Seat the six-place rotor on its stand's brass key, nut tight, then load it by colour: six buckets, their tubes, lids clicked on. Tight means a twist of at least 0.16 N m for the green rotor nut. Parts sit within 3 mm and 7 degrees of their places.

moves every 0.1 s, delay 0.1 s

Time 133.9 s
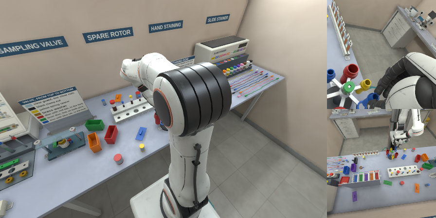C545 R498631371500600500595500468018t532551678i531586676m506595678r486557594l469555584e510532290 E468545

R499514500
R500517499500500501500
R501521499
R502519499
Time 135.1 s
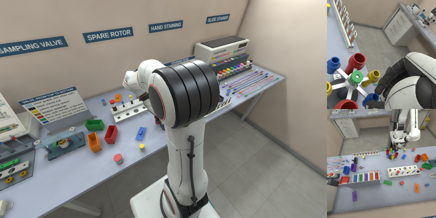C545 R498643371499600500595501468022t536548677i530588676m506595678r486557594l469555584e508533294 E468545

R500500499t496494500i500504501
Rt493492501i500502501
Rt494495501i500500501
Rt496498500i500499501
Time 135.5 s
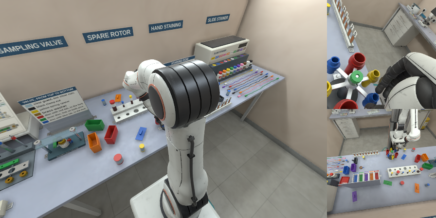C545 R498643371499600500595501468031t534541677i530592677m506595678r486557594l469555584e508533294 E468545

hold
hold
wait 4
R500494500
R500486500
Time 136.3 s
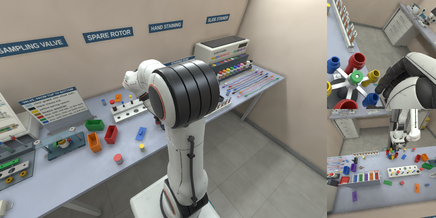C545 R498643371499600500595501468031t531540677i530591678m506595678r486557594l469555584e508533294 E468545

R500473502500499500500
R499466507500496500500
R497474519500490500500
R496487529500485500500
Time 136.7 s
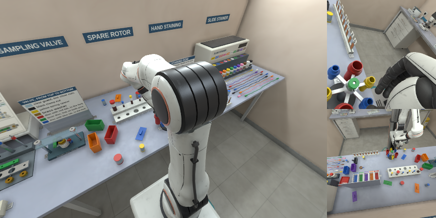C545 R497632374499600500596501473031t531540677i530591678m506595678r486557594l469555584e509533291 E468545

R495497534500482499500
R495501534500482499500
R495502534501481500500
R495502535501481501500
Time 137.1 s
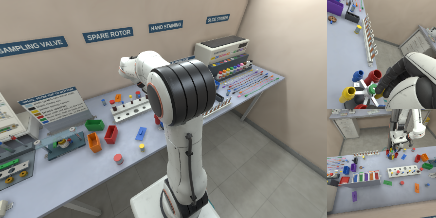C545 R495630388500600499600500499031t531540677i530591678m506595678r486557594l469555584e507534296 E468545

R495502534501482500500
R495502534502482500500
R495502534502481501500
R496502533502482501500
